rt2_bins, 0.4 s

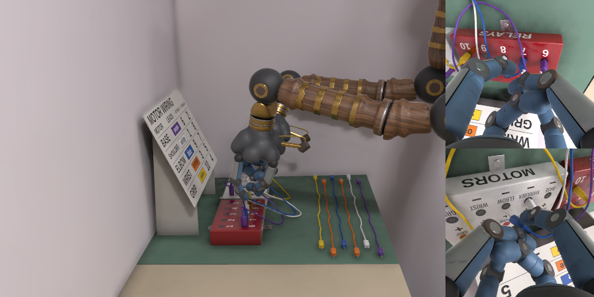R 671 -217 91, 39 40 -83, 59 59 55, 0, tips 0 17 150, 16 -2 179, 0 -24 111, -12 4 177. L 654 65 118, 18 -19 -97, -68 68 -26, 0, tips 0 -10 162, 20 0 179, 0 25 112, -20 0 179. Base. Camera 522 1474 600, 14 -96 -25, -99 -12 -6

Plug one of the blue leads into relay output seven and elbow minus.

0 124 124 136 128 128 128 255 128 128 128 128 128 128 128 128 128 128 128 128 128 128 128 128 128 128 254 128 128 128 128 128 128 128 128 128 128 128 128 128 128 128
